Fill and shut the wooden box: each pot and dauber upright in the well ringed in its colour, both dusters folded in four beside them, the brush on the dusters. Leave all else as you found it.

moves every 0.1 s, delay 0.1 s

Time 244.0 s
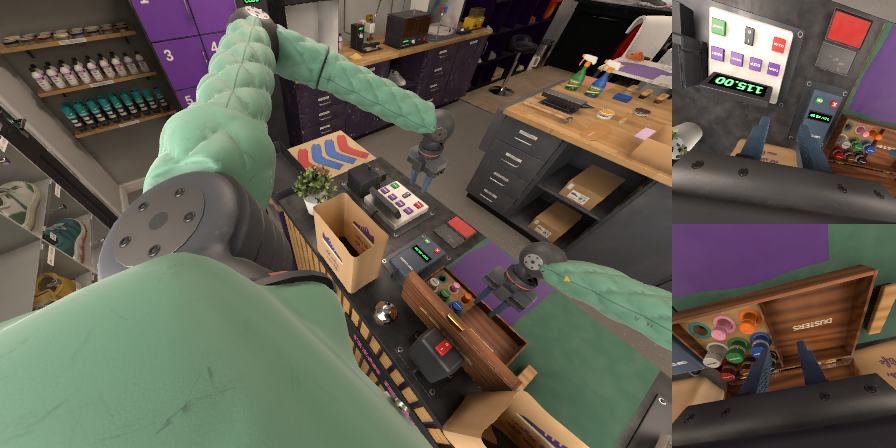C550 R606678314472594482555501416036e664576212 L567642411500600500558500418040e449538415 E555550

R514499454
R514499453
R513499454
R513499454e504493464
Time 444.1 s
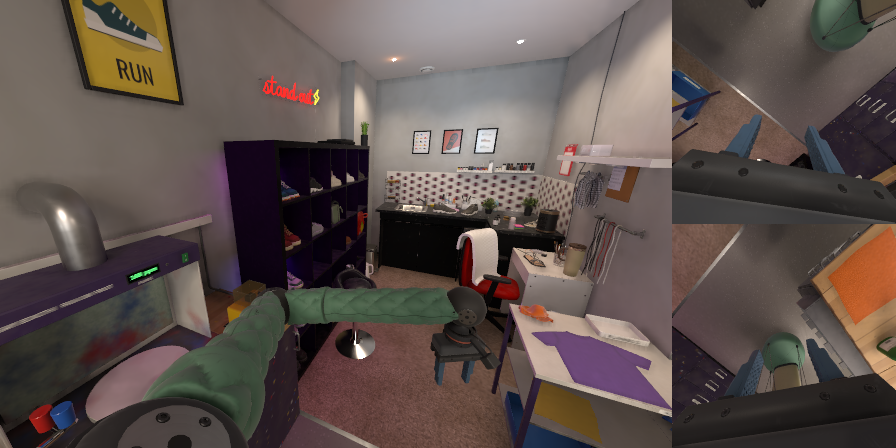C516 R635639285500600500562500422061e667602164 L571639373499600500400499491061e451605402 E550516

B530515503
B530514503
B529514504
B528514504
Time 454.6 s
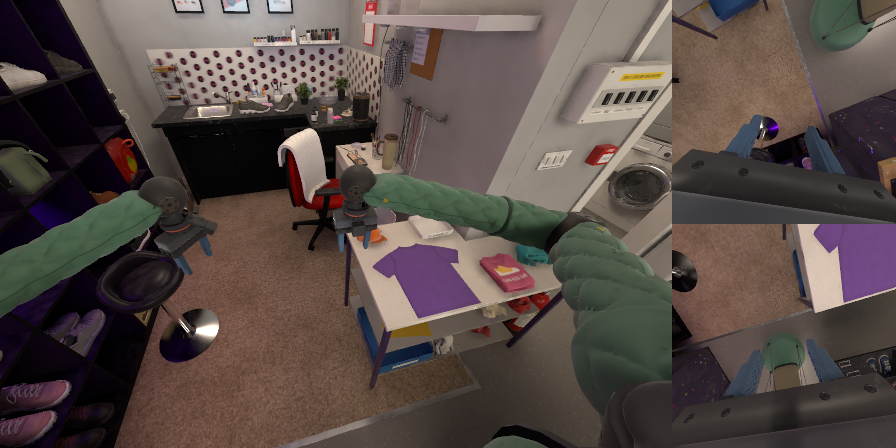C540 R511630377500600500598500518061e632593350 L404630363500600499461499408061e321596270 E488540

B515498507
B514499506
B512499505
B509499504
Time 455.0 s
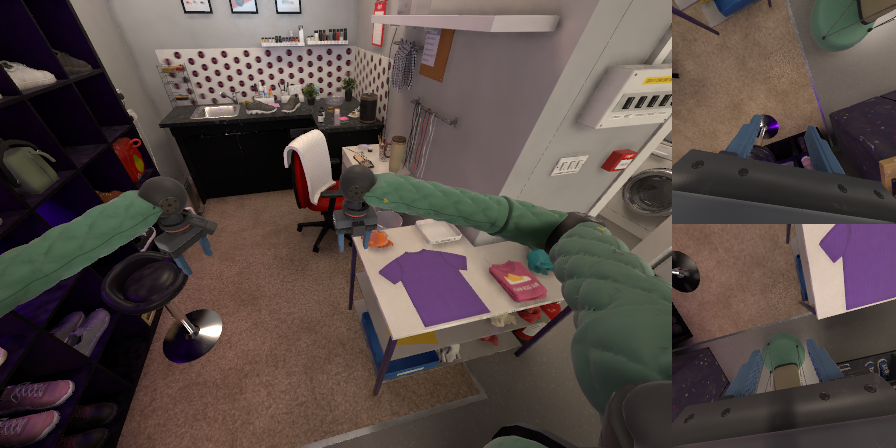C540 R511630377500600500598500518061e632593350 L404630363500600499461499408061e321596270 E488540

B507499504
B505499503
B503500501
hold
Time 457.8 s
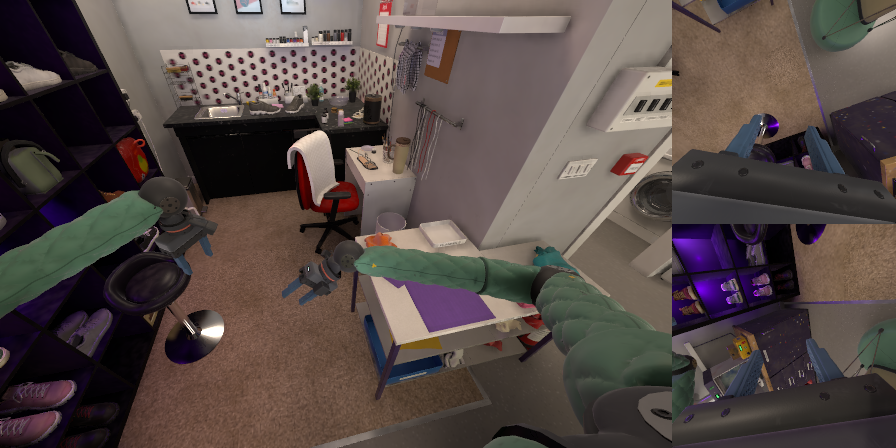C540 R463660353419555480554583512061e630626332 L404630363500600499461499408061e321596271 E488540

R482508492497512520500e497526480
R485508495498513519500e496525480
R489510496498515518500e496525478
R494511498498517516500e497525476
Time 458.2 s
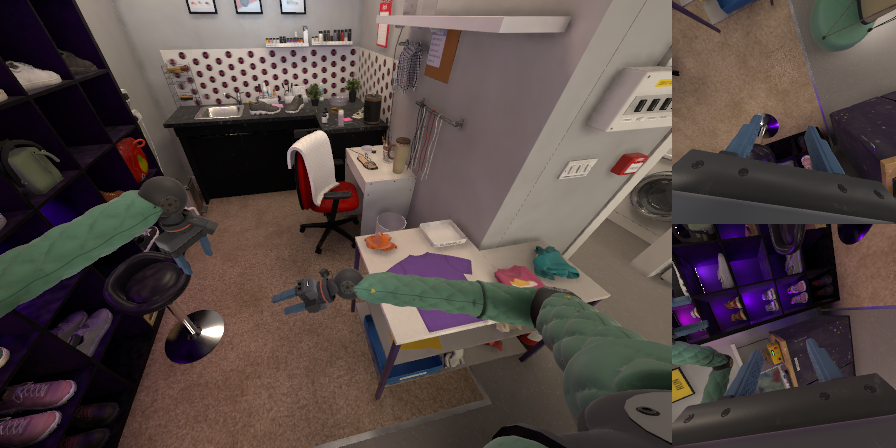C540 R455664350404528494528596501061e630636323 L404630363500600499461499408061e321596271 E488540

R497511499499518515500e496526474
R501512500499519513500e496524475
R507516502499520511500e497522475
R512520503499521509500e497523472
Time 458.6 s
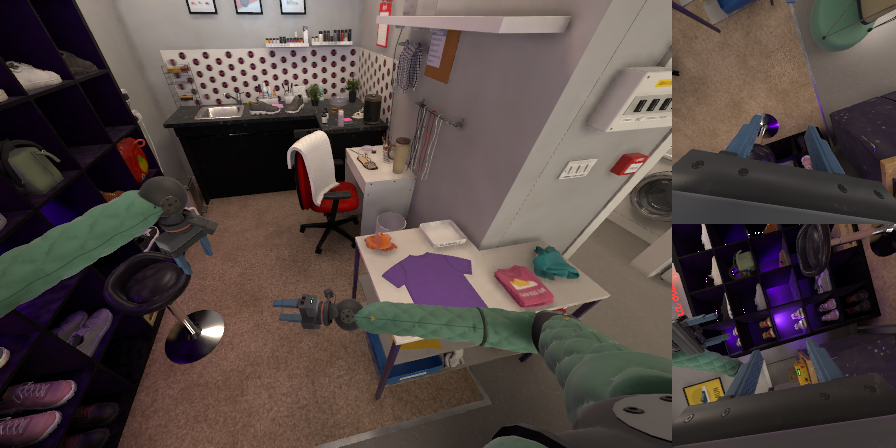C540 R455670351402508520507600494061e630645313 L404630363500600499461499408061e321596271 E488540

R515520501499521507500e497521472
R519523500499522506500e497519474
R523524498499522504500e498517475
R526526496499522503500e498516475
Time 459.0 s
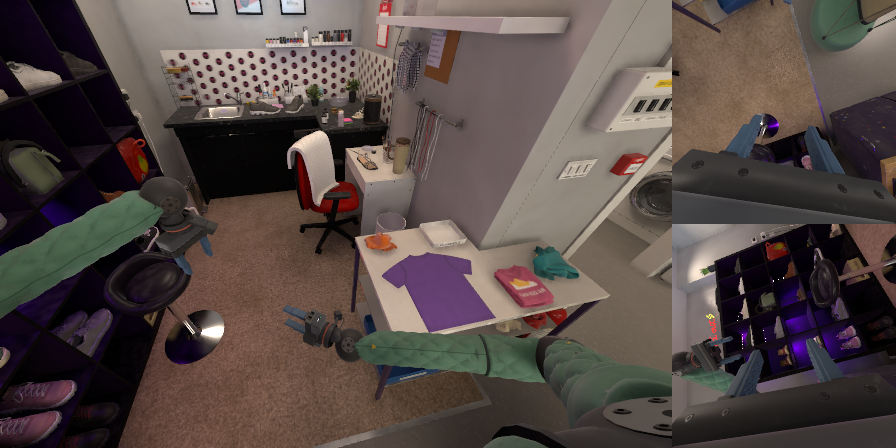C540 R461681352413499549495600493061e630653301 L404630363500600499461499408061e321596271 E488540

R527526495499521501500e497514476
R528526493498520500500e497513478
R529526491498519499500e498512478
R530526489498519497500e498512478
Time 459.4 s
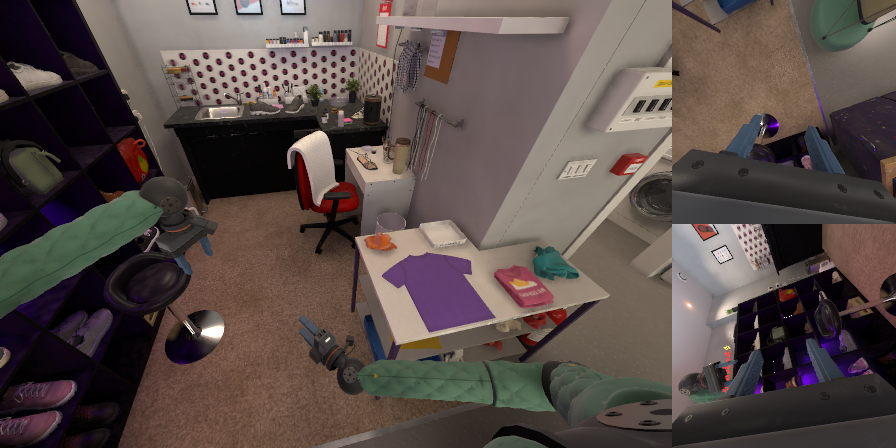C540 R473692350432500574492599492061e630658291 L404630364500600499461499408061e321596271 E488540

R530524488498518497500e498510480
R530523486498516497500e498509481
R528521485498515496500e498507482
R526519484498514495500e498507484
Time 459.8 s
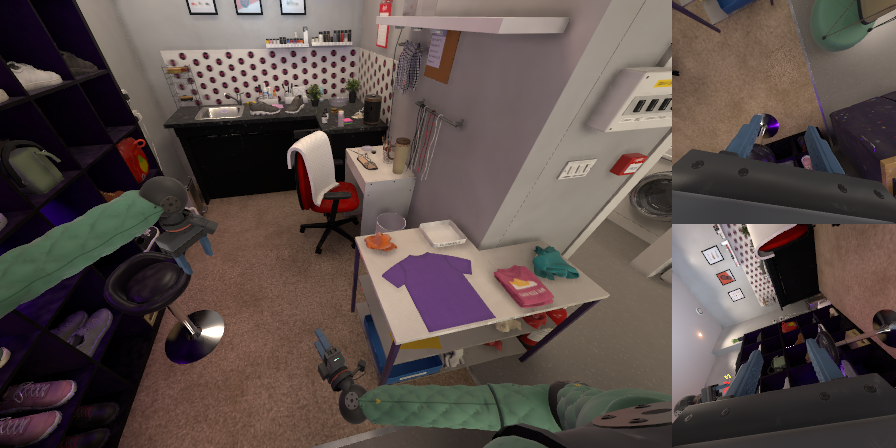C540 R486703345453506588495599491061e631661282 L404630364500600499461499408061e321596272 E488540

R524516485498512496500e498506486
R522514485498511496500e498506487
R519511487499510497500e498504490
R516510488499508497500e498504492
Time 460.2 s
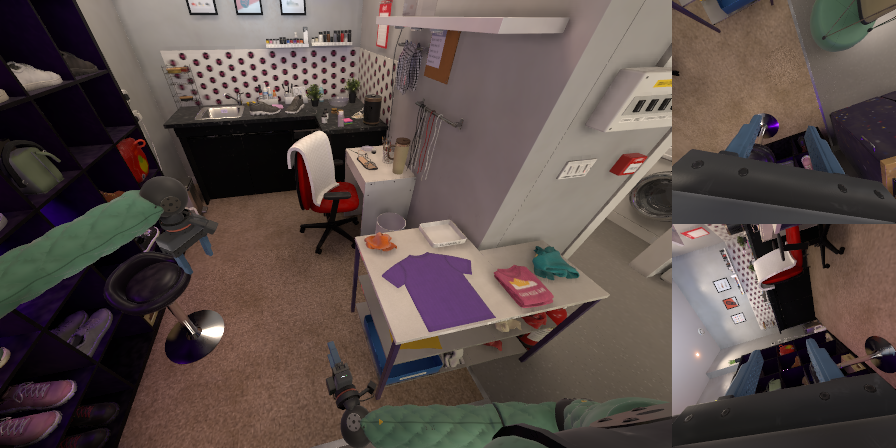C540 R496711339470511595500599488061e631663276 L404630364500600499461499408061e321596272 E488540

R513508491499506497500e498503493
R511506493499505498500e499502495
R508503495499503499500
R504501496
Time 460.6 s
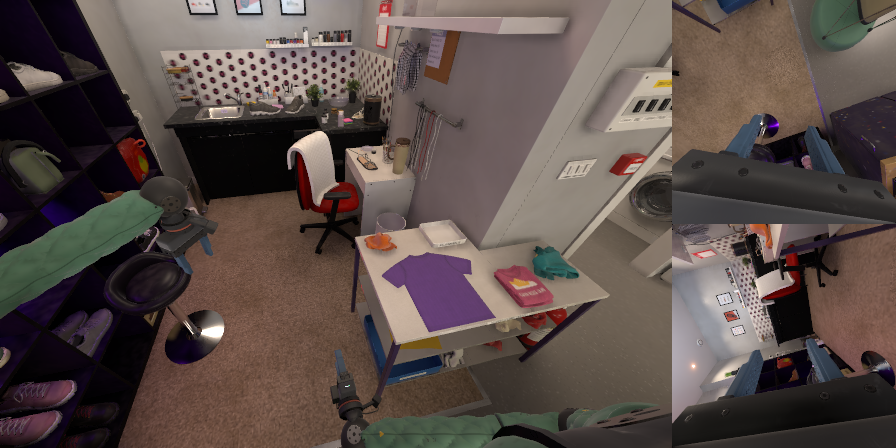C540 R501714335478514597502599487061e631664273 L404630364500600499461499408061e321596272 E488540

hold
hold
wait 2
R501499500
R501499501
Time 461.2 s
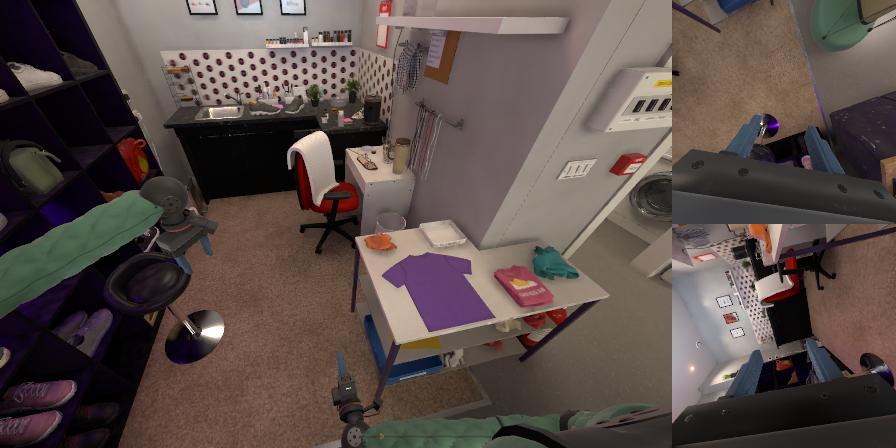C540 R501715335479514597503599486061e631664273 L404630364500600499461499408061e321596272 E488540

hold
hold
L503506498503497500500
R501499499500501500497 L506514497507494500497
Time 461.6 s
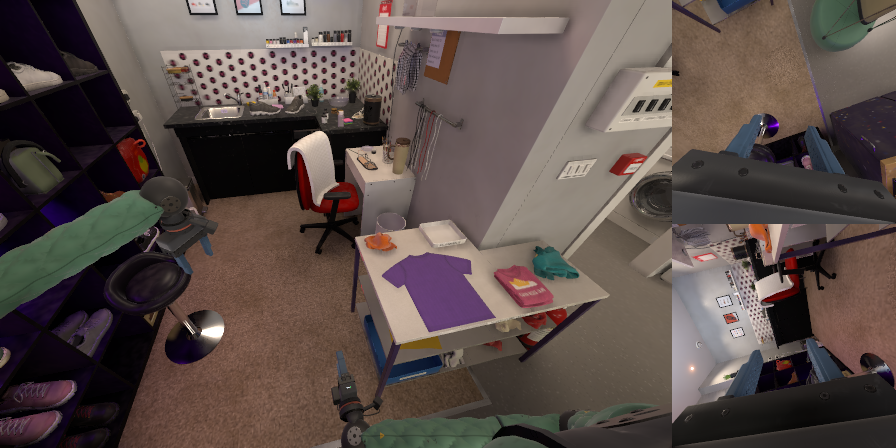C540 R501715335479514597503599486061e631664273 L404631364500600501463501407061e321597271 E488540

L508522496510492499500
L509526495512491499500
L510528494513490500500
L510527494514489500500
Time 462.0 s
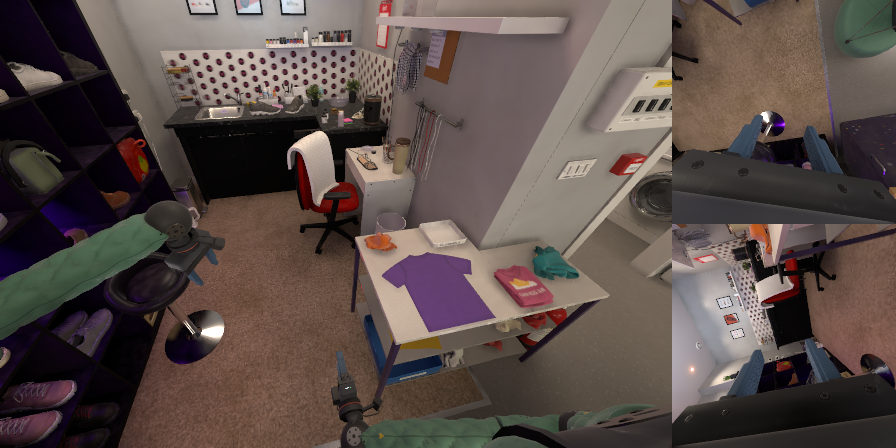C539 R501715335480514597503599486058e631664273 L408642362499598518475517405058e320602264 E488540

L511528494514489499500
R501499500500500500497 L512527493513490499500
L512527491513490499500
L512527491513489499497
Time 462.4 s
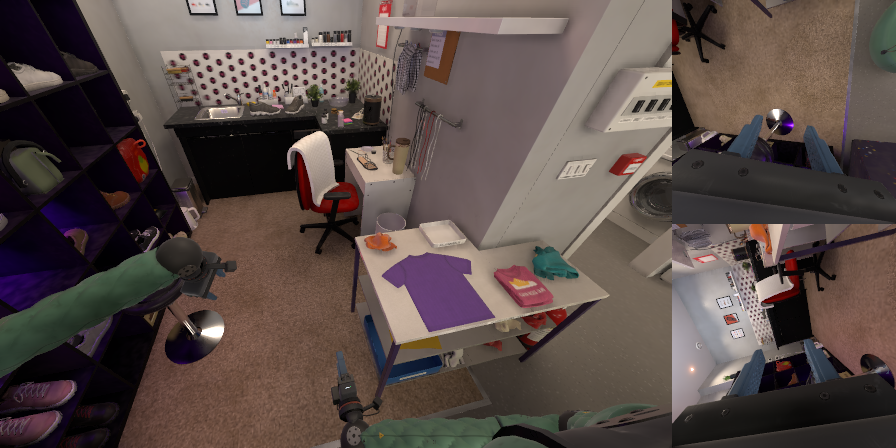C539 R501715335480514597503599486055e630664273 L412655360496593537491536407058e321610255 E488540

L513527490513489500500
L512526490513490500500
L513526489514491500500
R501499499501500500497 L514527489514493500500
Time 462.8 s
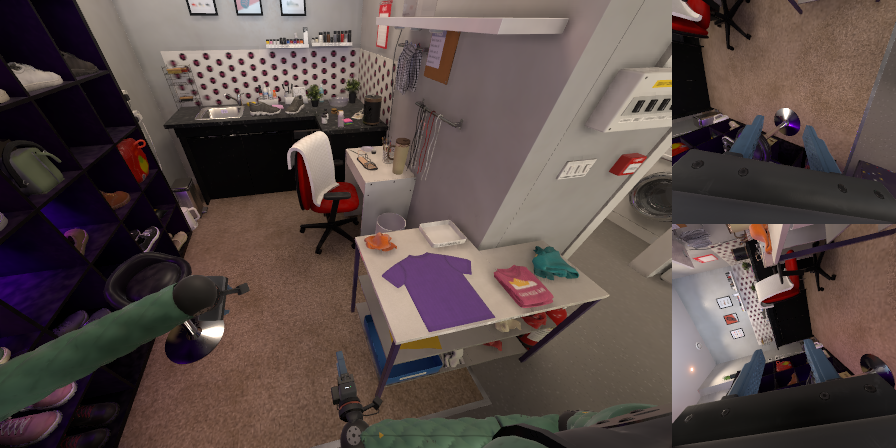C539 R501715335480514597503599486055e630664273 L417668356490584554506554416055e324620248 E488540

L514526488514495501500
R501499500500500500500 L515526487514498502497
L516525487514499502500
L516526486514499502500
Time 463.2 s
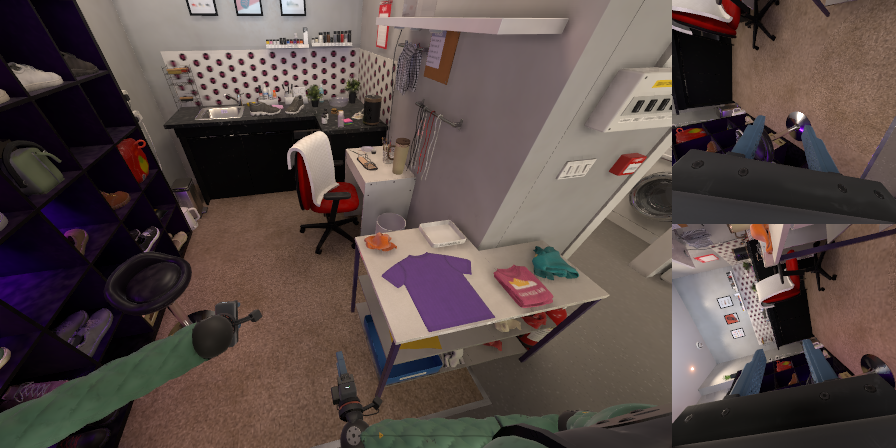C539 R501715336480514597503599486052e630664273 L423680351485571569508571430052e329631240 E488540

L518526484514499502500
R501499499500500500497 L519524483514499502500e515523484
L519525482514499502500
L519525482514500502497
